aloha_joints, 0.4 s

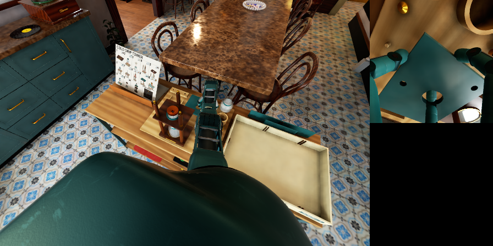R joints -27 51 36 -8 -48 -168, 631 274 102, 0 0 -100, -95 -32 0, 78, tips 0 -46 152, 40 23 152, -42 24 152. Torso joints 715. Base. Head 38 59. Camera 84 42 815, 41 32 -85, 62 -79 0
[-0.479, 0.887, 0.634, -0.135, -0.837, -2.928, 0.53, 0.000, -0.046, 0.152, 0.040, 0.023, 0.152, -0.042, 0.024, 0.152, 0.715, 0.000, 0.000, 0.000, 0.665, 1.024]

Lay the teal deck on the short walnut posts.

[-0.478, 0.894, 0.610, -0.133, -0.822, -2.927, 0.43, 0.000, -0.014, 0.142, 0.001, 0.003, 0.136, -0.002, 0.001, 0.135, 0.754, 0.000, 0.000, -0.001, 0.664, 1.024]
